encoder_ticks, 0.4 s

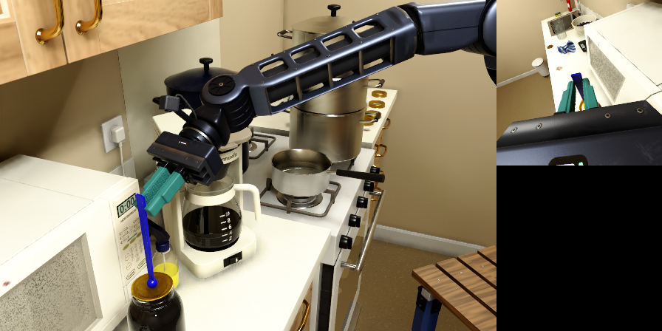R joints -73 38 8 71 63 39 95, 212 920 322, -47 75 -47, 85 53 0, 15. Camera -391 991 672, 84 -32 -44, -37 -93 -1
1215,2476,2142,2856,2761,2487,3130,15

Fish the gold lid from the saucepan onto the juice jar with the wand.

1135,2511,2040,2751,2615,2565,3316,0
